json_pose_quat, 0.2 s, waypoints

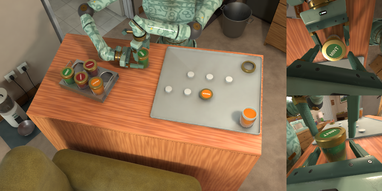R 493 -102 51, -9 99 -14, 100 9 1, 93. L 492 -101 105, -2 0 -100, -92 39 1, 92. Base. Camera 1493 249 1297, -51 -20 -84, -23 97 -9
{"right": {"position": [0.493, -0.102, 0.051], "rotation": [0.481, -0.507, -0.560, -0.445], "gripper": 0.093}, "left": {"position": [0.492, -0.101, 0.105], "rotation": [0.008, 0.553, -0.833, -0.002], "gripper": 0.092}, "base": [0.000, 0.000, 0.000]}

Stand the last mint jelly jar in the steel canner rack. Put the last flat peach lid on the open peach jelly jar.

{"right": {"position": [0.492, -0.102, 0.051], "rotation": [0.481, -0.507, -0.561, -0.444]}, "left": {"position": [0.495, -0.093, 0.121], "rotation": [0.005, 0.572, -0.821, 0.006]}}
